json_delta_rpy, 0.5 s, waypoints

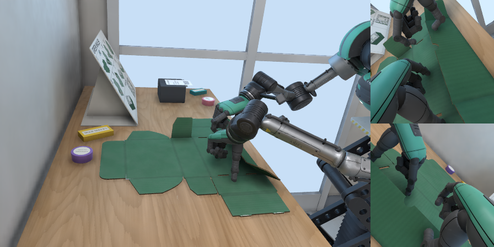R 549 32 40, 24 14 -96, 83 49 28, 30, tips 16 17 107, 16 79 109, 6 44 75, -10 40 66, -21 39 60. L 552 163 13, 3 -1 -100, -32 95 -1, 72, tips 14 13 123, 15 -103 124, 6 -44 74, -10 -40 66, -21 -39 60. Base. Camera 687 891 454, -2 -91 -41, -100 -2 8

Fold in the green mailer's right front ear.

{"right": {"position": {"x": -16.2, "y": -10.1, "z": 7.6}, "rotation": {"roll": 1.8, "pitch": -3.8, "yaw": 1.8}, "grip": 0.77, "thumb": {"thumb_x": -4.5, "thumb_y": -34.0, "thumb_z": 14.3}, "index": {"index_x": -0.6, "index_y": 24.3, "index_z": 16.1}, "middle": {"middle_x": 0.5, "middle_y": 0.0, "middle_z": -0.1}, "ring": {"ring_x": -0.1, "ring_y": -0.4, "ring_z": -0.1}, "little": {"little_x": 0.1, "little_y": -0.1, "little_z": 0.0}}, "left": {"position": {"x": -0.7, "y": 2.6, "z": -23.2}, "rotation": {"roll": 0.1, "pitch": 1.4, "yaw": -0.9}, "grip": 0.59, "thumb": {"thumb_x": 2.0, "thumb_y": -9.0, "thumb_z": 2.0}, "index": {"index_x": 4.7, "index_y": 11.9, "index_z": 3.8}, "middle": {"middle_x": 0.3, "middle_y": 0.3, "middle_z": -0.3}, "ring": {"ring_x": -0.3, "ring_y": 0.5, "ring_z": 0.2}, "little": {"little_x": -0.5, "little_y": 0.1, "little_z": 0.3}}, "base": {"forward": -0.1, "left": 0.0, "turn_left": 0.0}}
